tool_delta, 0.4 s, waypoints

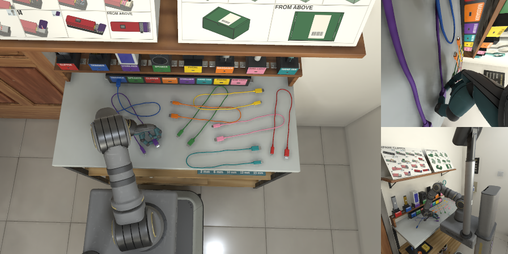R -142 1143 285, 40 71 -58, 83 0 56, 5, tips 14 27 90, 15 52 91, 6 37 55. Base. Camera 1145, 0 96 29, 100 0 0

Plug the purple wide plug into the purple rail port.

R466509461485499487495t501511494i502488493m500501497
